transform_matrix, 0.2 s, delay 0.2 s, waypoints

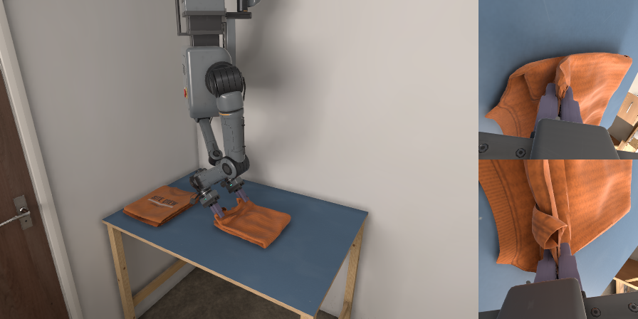R 34 -23 55, 43 -52 -74, 48 -57 67, 7. L 188 99 55, 43 -51 -74, 48 -57 67, 8. Base. Camera -178 -1384 892, 21 91 -37, 97 -23 -1
right matrix: 0.766 0.476 0.433 0.034 0.643 -0.565 -0.517 -0.023 -0.001 0.674 -0.739 0.055; gripper: 0.007
left matrix: 0.765 0.478 0.432 0.188 0.644 -0.568 -0.512 0.099 0.001 0.669 -0.743 0.055; gripper: 0.008
base: 0.000 0.000 0.000

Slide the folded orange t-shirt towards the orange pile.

right matrix: 0.765 0.483 0.426 0.029 0.644 -0.574 -0.506 -0.019 0.000 0.661 -0.750 0.038
left matrix: 0.764 0.480 0.430 0.183 0.645 -0.570 -0.509 0.105 0.001 0.666 -0.746 0.038; gripper: 0.006
